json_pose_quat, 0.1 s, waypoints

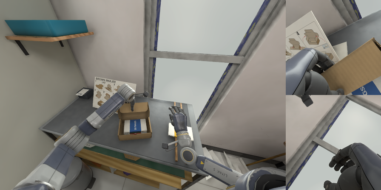R 499 -228 1059, 94 -2 -34, 34 -1 94, 30, tips 15 24 124, 21 69 125, 4 69 125, -13 70 121, -28 72 110. L 611 10 1019, -3 0 -100, -100 2 3, 37, tips 15 -18 124, 21 -70 125, 4 -70 125, -13 -69 122, -28 -71 109. Base. Camera 119 -11 1511, 78 -9 -62, -11 -99 0
{"right": {"position": [0.499, -0.228, 1.059], "rotation": [0.409, 0.585, 0.574, 0.401], "gripper": 0.030, "thumb": [0.015, 0.024, 0.124], "index": [0.021, 0.069, 0.125], "middle": [0.004, 0.069, 0.125], "ring": [-0.013, 0.070, 0.121], "little": [-0.028, 0.072, 0.110]}, "left": {"position": [0.611, 0.010, 1.019], "rotation": [0.011, 0.698, -0.716, -0.012], "gripper": 0.037, "thumb": [0.015, -0.018, 0.124], "index": [0.021, -0.070, 0.125], "middle": [0.004, -0.070, 0.125], "ring": [-0.013, -0.069, 0.122], "little": [-0.028, -0.071, 0.109]}, "base": [0.000, 0.000, 0.000]}

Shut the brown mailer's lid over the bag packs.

{"right": {"position": [0.498, -0.228, 1.058], "rotation": [0.409, 0.585, 0.575, 0.400], "index": [0.021, 0.070, 0.125], "middle": [0.004, 0.070, 0.126], "little": [-0.027, 0.072, 0.110]}, "left": {"position": [0.611, 0.011, 1.013], "rotation": [0.002, 0.698, -0.716, -0.004], "gripper": 0.032, "thumb": [0.015, -0.023, 0.124], "index": [0.021, -0.068, 0.125], "ring": [-0.013, -0.065, 0.122], "little": [-0.027, -0.067, 0.109]}}
